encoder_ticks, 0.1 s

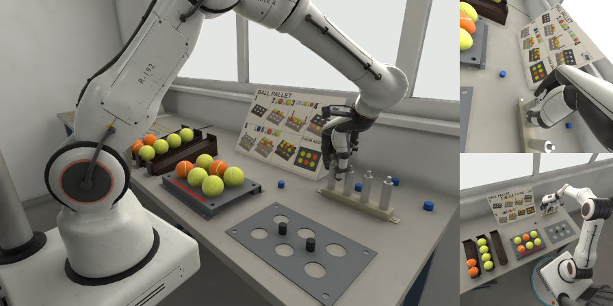R joints 31 32 90 26 67 -120, 642 -198 91, 0 0 -100, 70 72 0, 28, tips 22 32 177, 22 101 179, 9 62 105, -14 57 94, -30 56 84. Torso joints 474. Base. Camera -85 -450 436, 69 63 -37, 66 -75 -4
2406,2416,3076,2344,2809,678,28,22,32,177,22,101,179,9,62,105,-14,57,94,-30,56,84,474,0,0,2048

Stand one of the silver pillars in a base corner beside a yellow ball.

2406,2416,3076,2344,2809,678,10,22,45,177,22,88,179,9,62,106,-14,57,94,-30,56,84,474,0,0,2048
